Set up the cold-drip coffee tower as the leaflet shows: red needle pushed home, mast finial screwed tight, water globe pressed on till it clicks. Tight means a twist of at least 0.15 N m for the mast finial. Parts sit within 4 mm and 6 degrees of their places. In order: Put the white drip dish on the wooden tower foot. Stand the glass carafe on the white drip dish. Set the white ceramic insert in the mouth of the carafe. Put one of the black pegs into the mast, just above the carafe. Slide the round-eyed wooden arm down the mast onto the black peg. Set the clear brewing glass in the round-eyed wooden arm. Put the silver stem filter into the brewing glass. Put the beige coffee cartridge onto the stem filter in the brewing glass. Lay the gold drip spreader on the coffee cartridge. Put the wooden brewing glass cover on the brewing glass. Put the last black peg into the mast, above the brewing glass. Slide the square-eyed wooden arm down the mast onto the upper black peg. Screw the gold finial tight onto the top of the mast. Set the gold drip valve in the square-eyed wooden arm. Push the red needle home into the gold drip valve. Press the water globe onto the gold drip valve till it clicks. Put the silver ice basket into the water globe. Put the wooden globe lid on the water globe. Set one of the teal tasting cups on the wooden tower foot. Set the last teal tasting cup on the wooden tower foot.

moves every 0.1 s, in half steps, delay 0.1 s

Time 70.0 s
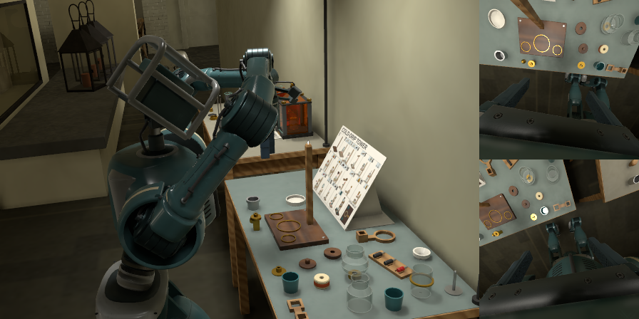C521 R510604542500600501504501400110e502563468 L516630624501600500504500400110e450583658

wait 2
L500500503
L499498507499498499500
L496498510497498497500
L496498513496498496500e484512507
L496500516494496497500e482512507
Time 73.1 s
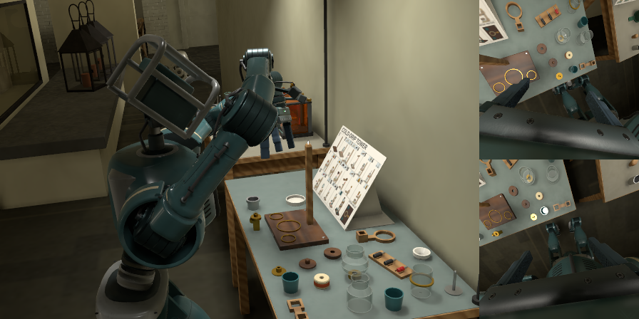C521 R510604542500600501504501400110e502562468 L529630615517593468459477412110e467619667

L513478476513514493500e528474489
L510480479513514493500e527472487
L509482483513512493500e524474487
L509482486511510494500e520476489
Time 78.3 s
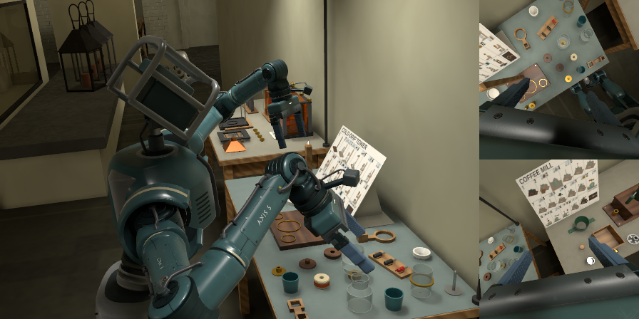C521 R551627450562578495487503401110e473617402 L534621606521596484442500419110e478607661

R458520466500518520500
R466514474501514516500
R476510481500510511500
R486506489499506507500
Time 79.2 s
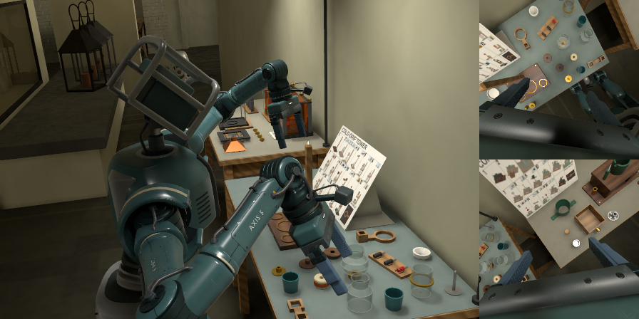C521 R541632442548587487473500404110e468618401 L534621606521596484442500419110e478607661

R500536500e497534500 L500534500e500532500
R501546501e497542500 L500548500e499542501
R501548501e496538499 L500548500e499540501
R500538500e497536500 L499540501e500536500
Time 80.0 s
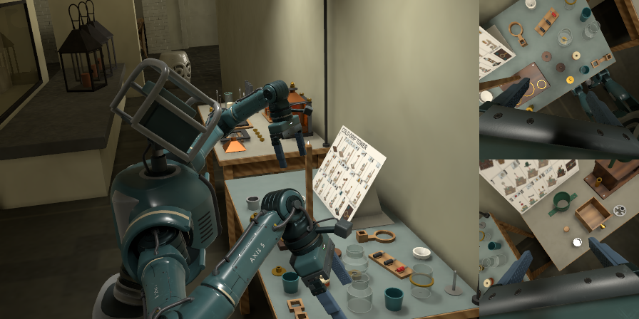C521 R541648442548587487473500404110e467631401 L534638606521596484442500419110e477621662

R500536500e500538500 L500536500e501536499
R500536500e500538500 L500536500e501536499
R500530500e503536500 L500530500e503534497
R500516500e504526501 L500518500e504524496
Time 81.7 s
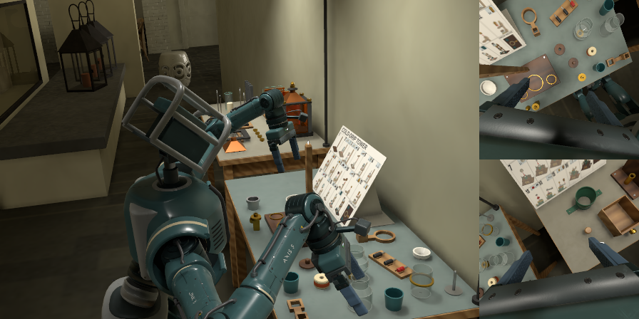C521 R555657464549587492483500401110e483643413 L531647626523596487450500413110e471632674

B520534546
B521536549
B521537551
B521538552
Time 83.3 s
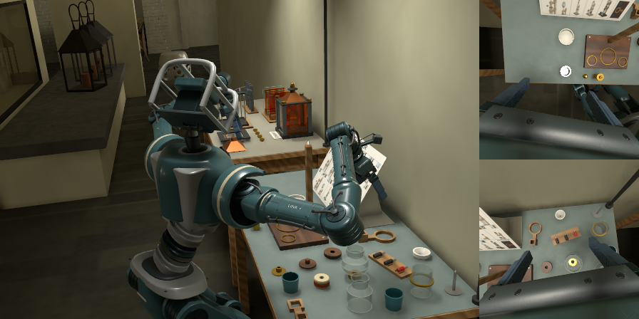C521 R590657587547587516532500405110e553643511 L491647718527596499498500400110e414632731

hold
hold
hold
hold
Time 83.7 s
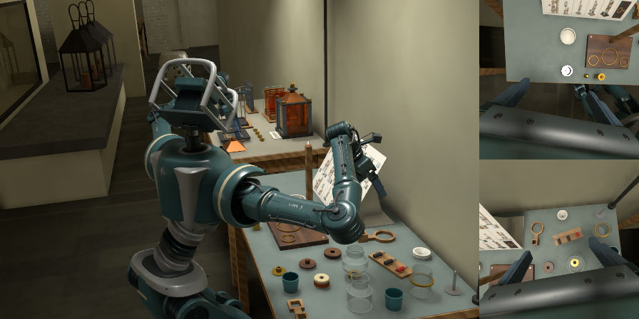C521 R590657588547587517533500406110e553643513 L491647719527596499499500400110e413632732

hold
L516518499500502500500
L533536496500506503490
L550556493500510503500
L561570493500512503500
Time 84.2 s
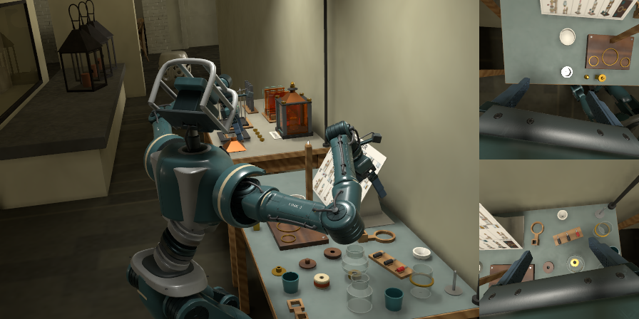C521 R590657588547587517533500406110e553643513 L494650718526597499496500400106e415633733

L567578493500512503500
L568580492500512503500
L569580491501512501500e557516503
L569578491501514501500e559516500
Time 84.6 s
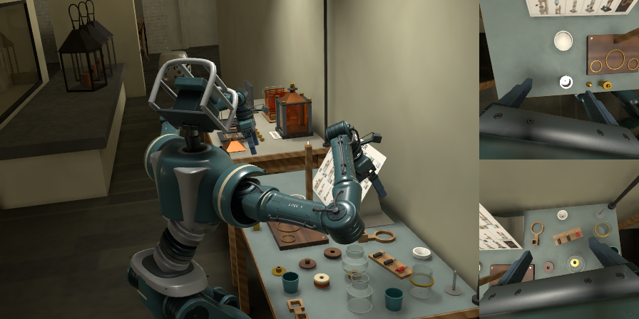C521 R590657588547587517533500406110e553643513 L508666717523597496488499401100e426637735

L569578493501514501500e565522498
L569580493501512504500e565522495
L571580492501512504500e569526491
L569578491501514501500e567532488
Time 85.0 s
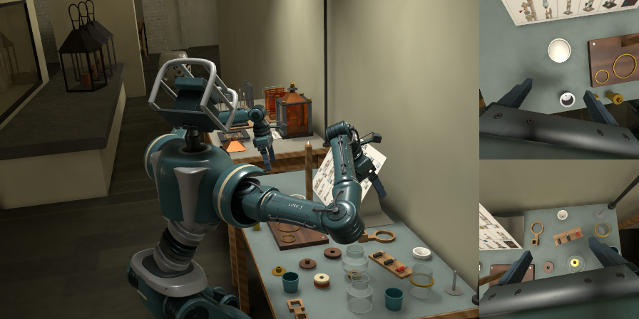C521 R590657588547587517533500406110e553643513 L523683716520598495478499402100e440641734

L568580492501514501500e565532484
L567580493501512501500
L559576495501510501500
L547572496501508501500
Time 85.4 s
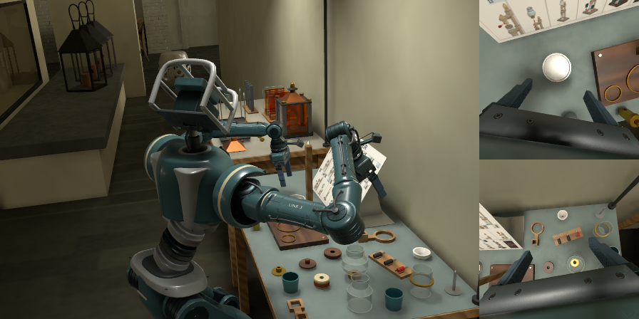C521 R590657588547587517533500406110e554643513 L538701714517598494468499405100e455648731

L527558499
L513542499501502499500
L504520501
hold
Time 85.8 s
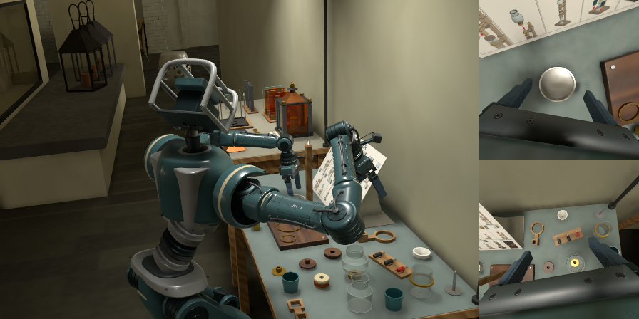C521 R590657588547587517533500406110e554643513 L545713713516599494465500406100e462654727

L500500500
hold
hold
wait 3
L500514503
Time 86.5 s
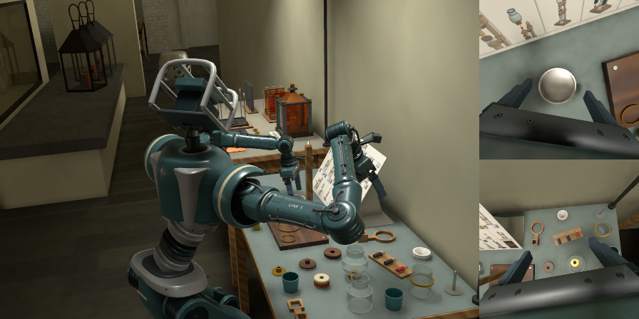C521 R590657588547587517533500406110e554643513 L545714713516598494465500407100e462654727

L500528506
L499530504
L500522503
L500512500
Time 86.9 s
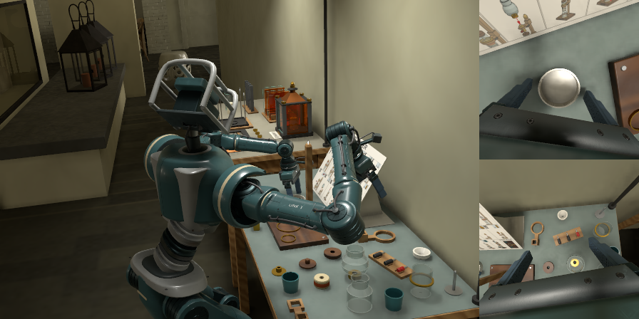C521 R590657588547587517533500406110e554643513 L545719714516598494465500406100e463657727

hold
L500500500
L500500500500500500460
L500500500500500500460
L500500500500500500460
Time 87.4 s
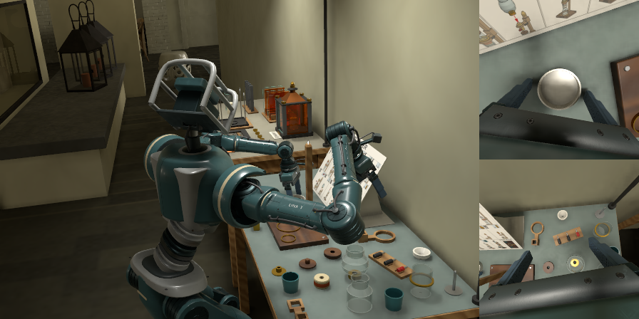C521 R590657588547587517533500406110e554643513 L545720714516598494465500406097e463657727

L500500500500500500460
L500500500500500500460
L500500500500500500490
L500500500500500500490
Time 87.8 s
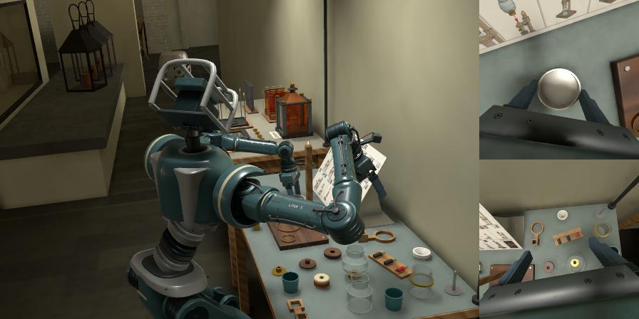C521 R590657588547587517533500406110e554643513 L545720714516598494465500406079e463657727

L500500500500500500490
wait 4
L499480496
L497462489e496474504
L496456473
L490460453
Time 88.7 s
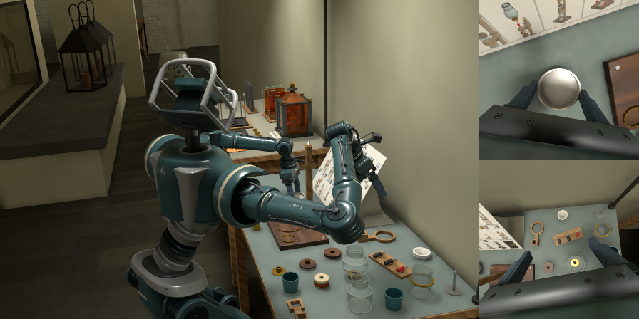C521 R590657588547587517533500406110e554643513 L545715712516598494465500406079e462655727

L485470428
L481478409
L478486401
L478488401497500500500
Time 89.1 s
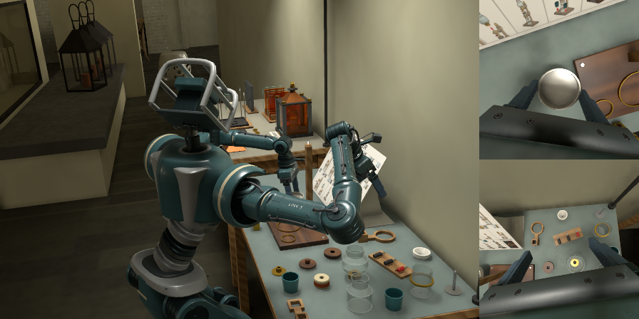C521 R590657588547587517533500406110e553643513 L541709696516598494465501406079e463652727

L480488399e524490487
L478488398
L477488399
L478490401
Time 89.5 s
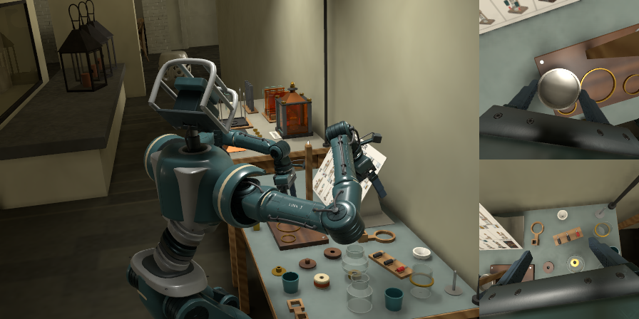C521 R590657588547587517533500406110e553643513 L537707674516598494465500406079e468650725

L481498407
L482506416
L488518445
L493524473
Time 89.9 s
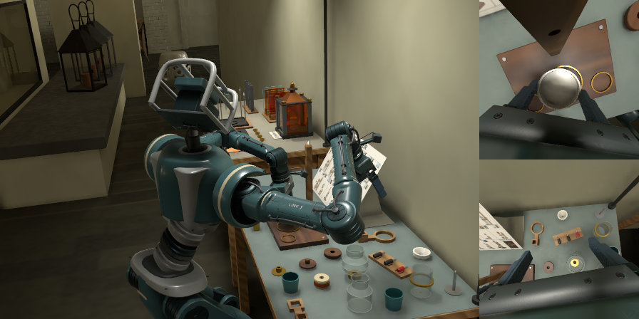C521 R590657588547587517533500406110e553643513 L533707655516599494465500406079e477650718

L497518491
L500506497
hold
hold
hold
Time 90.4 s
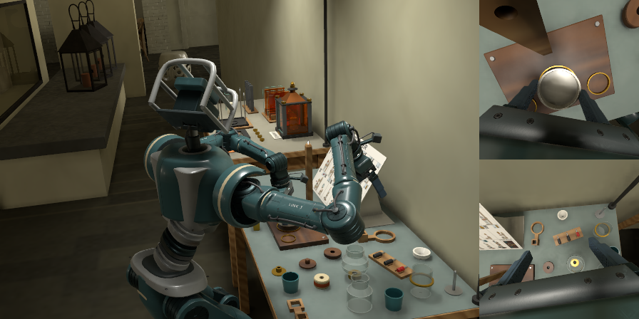C521 R590657588547587517533500406110e553643513 L532711653516598493465500406079e479652717

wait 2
L499508501e500496500
L499516501
L500518500
L500518500501500501500
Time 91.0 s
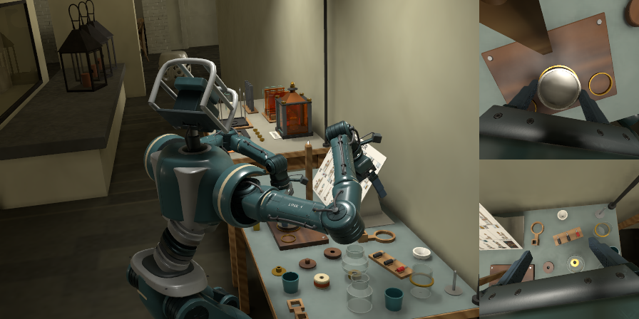C521 R590657588547587517533500406110e553643513 L532713654516598494465500406079e479652717

L500516500
L500514500
hold
hold
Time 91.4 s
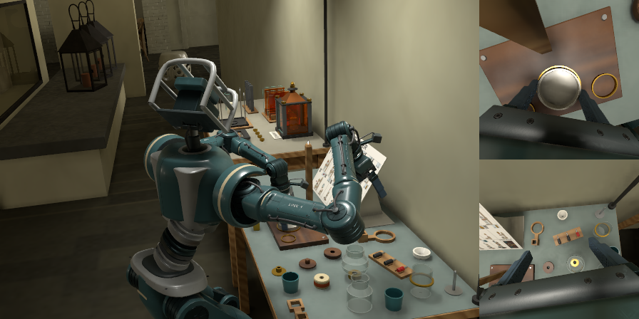C521 R590657588547587517533500406110e553643513 L532716653516599494465500406079e479654716

hold
L500502500500500500513
hold
hold
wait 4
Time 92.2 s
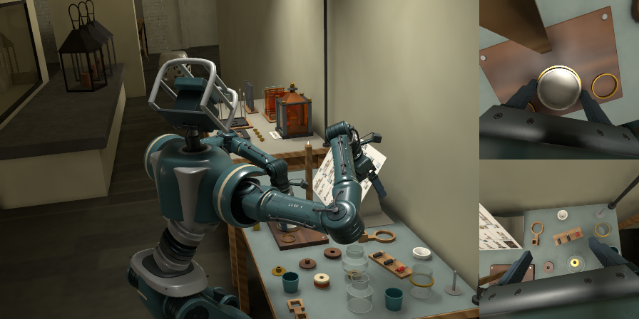C521 R590657588547587517533500406110e553643513 L532716653516599494465500406089e479654716

hold
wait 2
R493510484499492501500 L500478500
R486520469499482504460 L497454503
R479532450497474508500 L490438518500498500500
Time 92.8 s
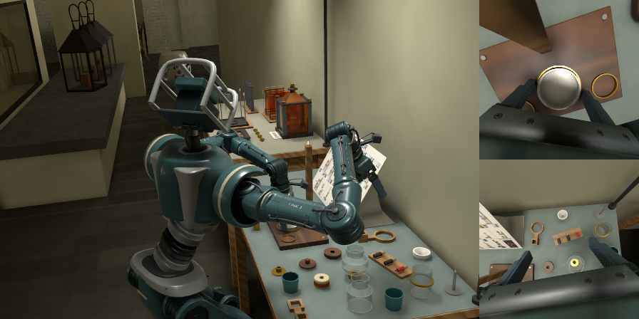C521 R590657588547587517534500406110e552643511 L532716653515599494465500406092e479654716

R475540438494468508500 L479434535499494499500
R472544432494464508500 L468436556500490497500
R471544430494464508500 L458442569500490497500
R469544429491464508500 L454446579499488499500e416468546
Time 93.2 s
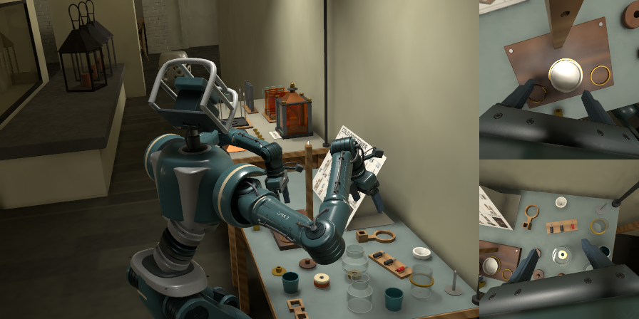C521 R585666575536590524555500417080e537649500 L528701661517598495468500405092e472647722

R471544428491464508500e428530473 L453446580499488499500
R474544428491464508500 L454446579500488497500
R474544428490464507500 L454446579500488497500
R471546428489462506500 L453444580501488499500
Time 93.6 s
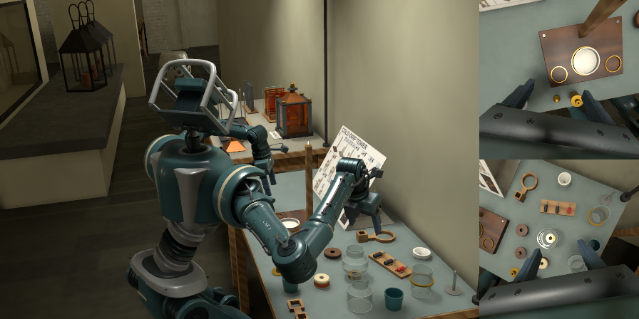C521 R578676559523593528576501435070e520655493 L517689677520598495477500403092e452641731

R469548426489462506500 L453446580501488499500
R475550435490466504500e448516495 L454446579499488499500e412486508
R481550449491470503500 L454446579499488499500e414486504
R488546467494482503500 L453446580500488497500
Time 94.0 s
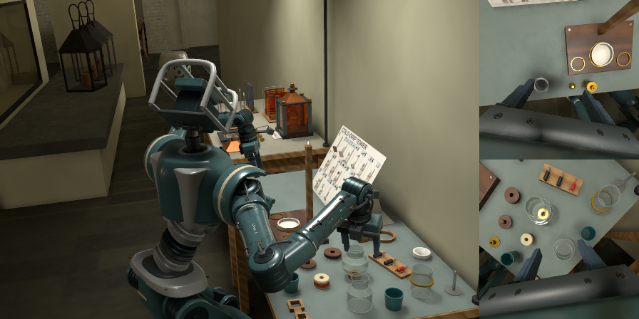C521 R572686544512596526590500457070e507658490 L507677694522597497486500401092e432639735

R496538482 L453446580501488499500
R499522493 L454446576501488499500
R500508497499500499500 L457452570501488499500
R500500500 L467462558501490499500
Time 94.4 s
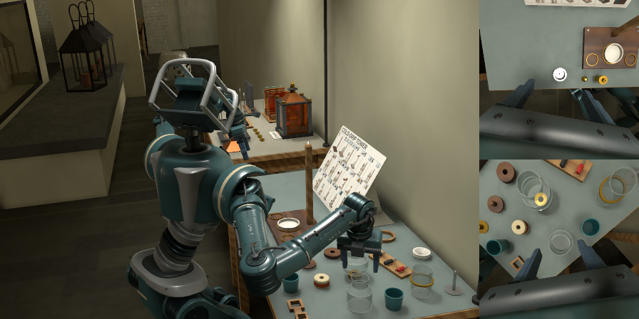C521 R571694539509597525594501465070e502659490 L497665711525597499494500400092e416638734

L477474539500494500500
L489486520
hold
L501500501
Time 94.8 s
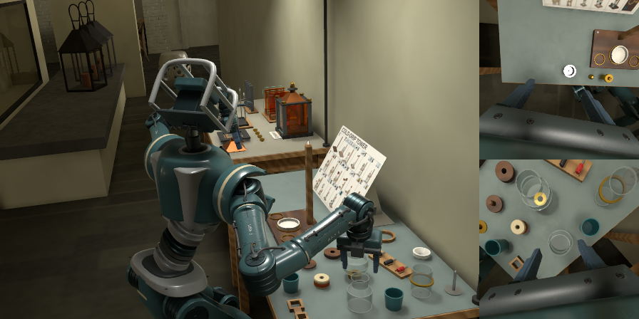C521 R571694539509597524594500465070e502659490 L491659720526597500499500400092e410638733

hold
hold
hold
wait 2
R500516503
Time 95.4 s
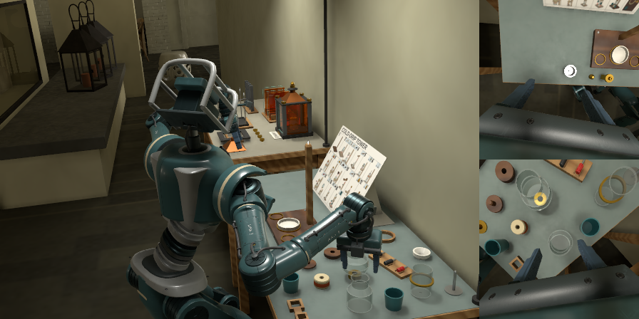C521 R571694539509597524594500465070e502659490 L491659720525597500499500400092e411638733

R501534504499498501500
R501542504
R503542503
R501534501e494506500
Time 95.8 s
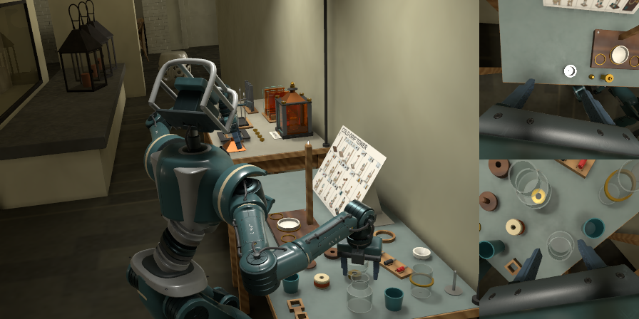C521 R571701540508597523594500466070e502659490 L491659720525597500499500400092e411638733

R500524500e494506500
R500512500e497502500
Re501504501
hold
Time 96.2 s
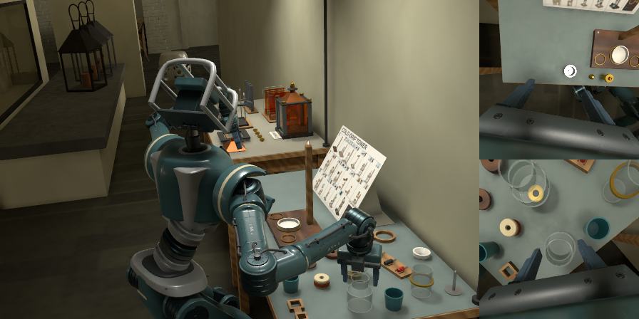C521 R571706540508597523594500466070e502659490 L491659720525597500499500400092e411638733

R500500500500500500460
R499500499500500500460
R500500500500500500460
R500500500500500500460
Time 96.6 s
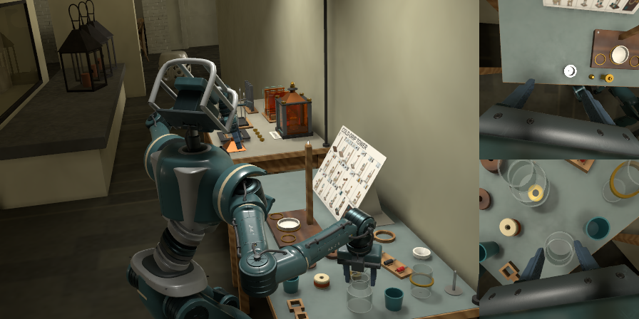C521 R571706540508597523594500466052e502660490 L491659720525597500499500400092e411638733

R500500500500500500460
R500500500500500500490
R500500500500500500490
R500500500500500500490
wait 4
R500480503
R497458508
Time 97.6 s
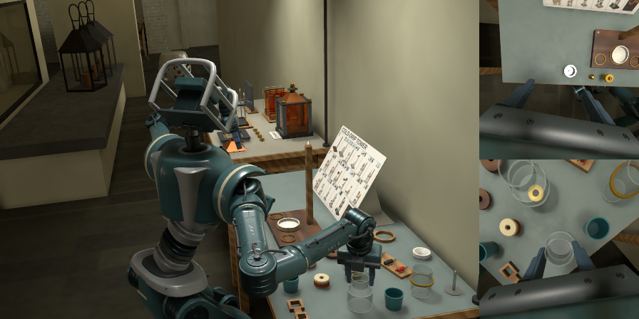C521 R571706540508597523594500466049e502660490 L491659720525597500499500400092e411638733

R494442517
R490434527
R484428544e538496505
R478422561e551496506
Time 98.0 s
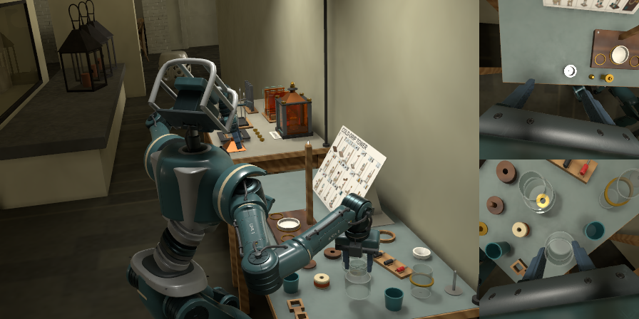C521 R570694543508597523594500466049e504658490 L491659720525597500499500400092e411638733

R477418571e565488509
R475420572e576482515
R475420572
R475420572
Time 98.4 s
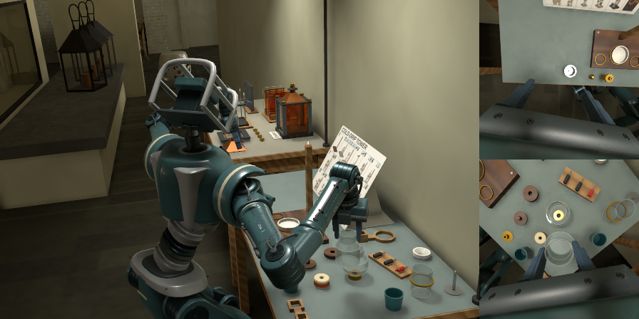C521 R565677558509597523594500465049e518656492 L491659720525597500499500400092e411638733

R475420572
R475420572
R477420573501500501500
R475424575
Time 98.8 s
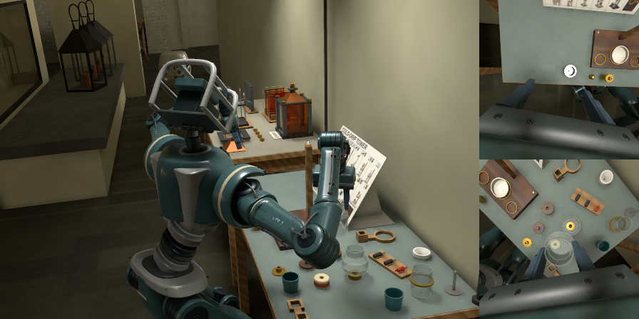C521 R560659573509597523594499465049e538649501 L491659720525597500499501400092e411638733

R472432580e586444581
R471442587
R468464596
R467492600
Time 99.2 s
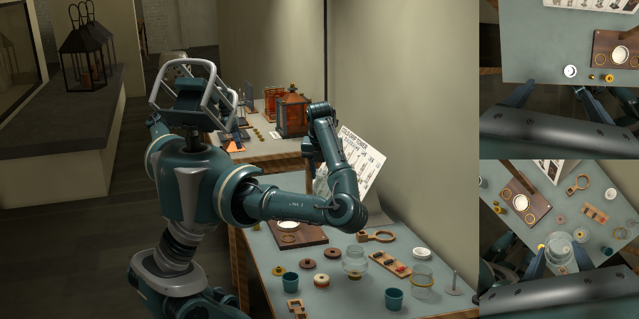C521 R554644590509597523594500465049e558637519 L491659720525597500499501400092e411638733

R467520597501500501500
R468542593
R472560586
R474570582
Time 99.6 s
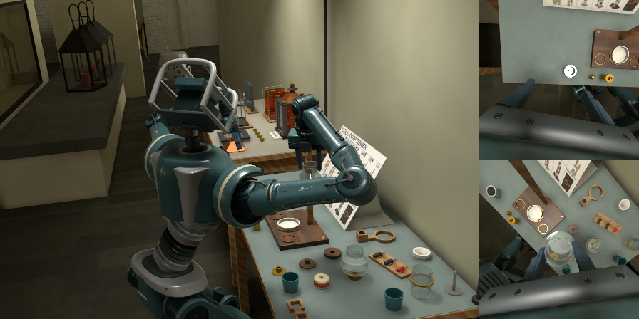C521 R547647611508597523594500465049e567629538 L491659720525597500499501400092e411638733

R475574578501498501500e519502565
R474574576e519510571
R474576576e518516578
R475576578e513520582
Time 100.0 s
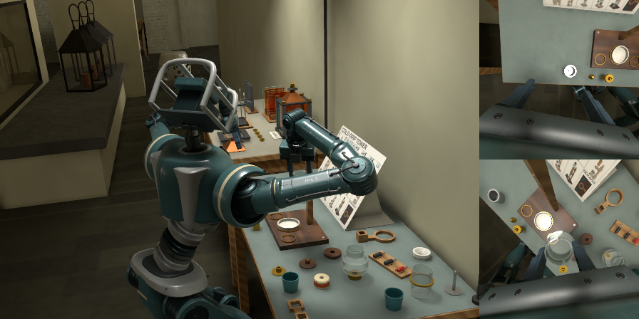C521 R541663629508597523594500465049e572630553 L491659720525597500499501400092e411638733

R477574576e508520582
R475574575
R478576569501500501500
R481574558
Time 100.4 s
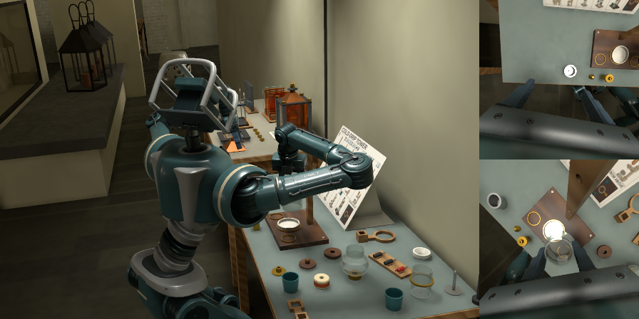C521 R535679645508597523594500466049e574635572 L491659720525597500499501400092e411638733

R488562537
R497544517
R500524506
hold
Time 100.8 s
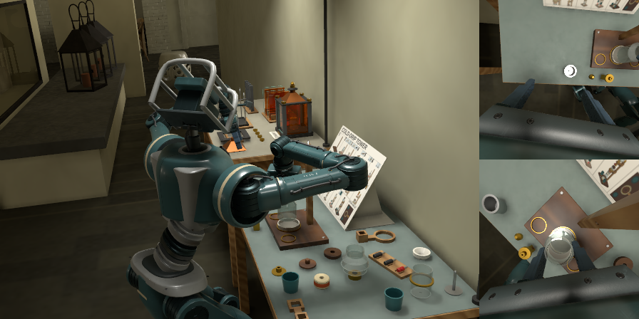C521 R532692654508597523594501466049e574641582 L491659720525597500499500400092e411638733

hold
hold
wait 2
R501498499
hold
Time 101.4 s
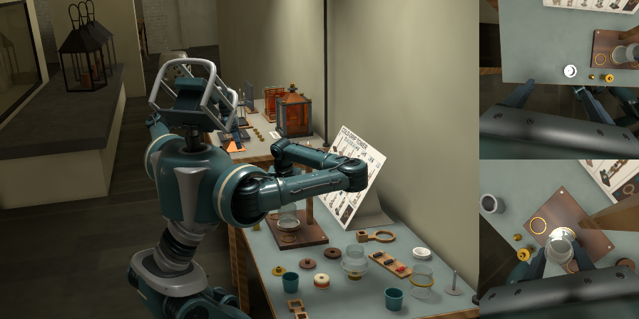C521 R532693654508597524594501466049e574642582 L491659720525597500499500400092e411638733

hold
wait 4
R501508499500500497500
R503514497
R501516499500500497500
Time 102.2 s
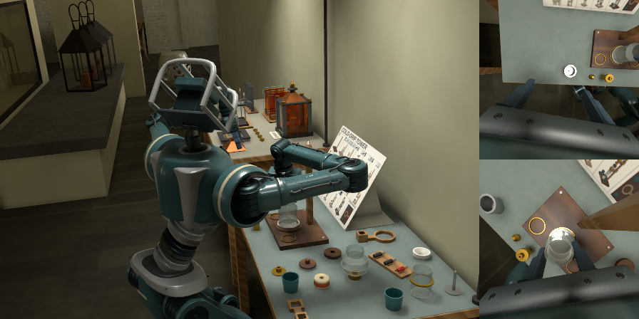C521 R533694654509597524594500466049e574642581 L491659720525597500499500400092e411638733

R501514499
R500514500
R500514500
R500512500
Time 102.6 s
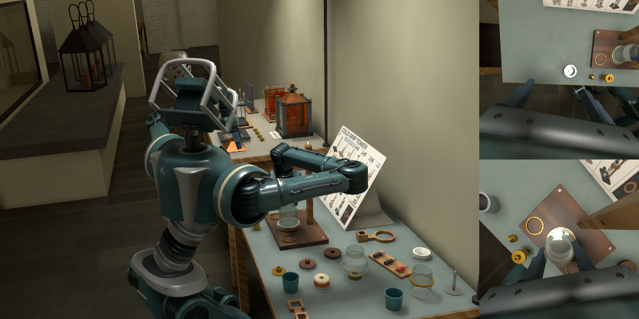C521 R533697654510597524594499466049e574644582 L491659720525597500499500400092e411638733

R500512500
hold
R500502500
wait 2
R500502500500500500513
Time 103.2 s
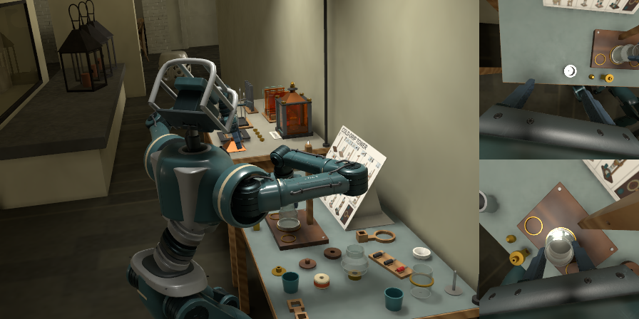C521 R533699654510597523594499466049e574645582 L491659720525597500499500400092e411638733

hold
hold
hold
hold
